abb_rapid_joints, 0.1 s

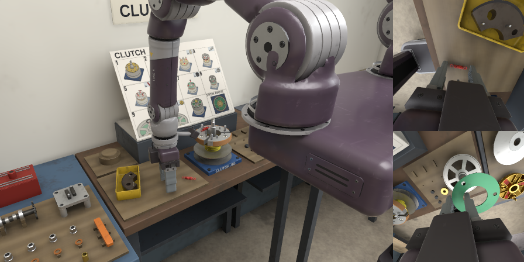R joints 11 37 33 86 0 24 2, 452 -264 152, 0 0 -100, -22 -97 0, 29. L joints 3 52 40 79 -1 8 73, 414 209 30, -1 0 -100, 96 -26 -1, 52. Torso joints 799. Base. Camera -197 532 532, 74 -51 -44, -57 -82 -1
T_ROB_R: MoveAbsJ [10.8,36.9,33.5,85.9,0.1,23.8,2.1], vmax, fine, tool0;
T_ROB_R: g_MoveTo 29.3;
T_ROB_L: MoveAbsJ [3.2,52.2,40.4,79.4,-1.1,8.4,72.7], vmax, fine, tool0;
T_ROB_L: g_MoveTo 51.9;
Set_torso [799.2];
Set_base [0.0,0.0,0.0];

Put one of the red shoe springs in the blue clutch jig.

T_ROB_R: MoveAbsJ [10.8,36.8,33.5,85.9,-0.1,23.9,2.3], vmax, fine, tool0;
T_ROB_R: g_MoveTo 0.0;
T_ROB_L: MoveAbsJ [3.3,54.0,40.5,78.1,-1.2,7.8,72.9], vmax, fine, tool0;
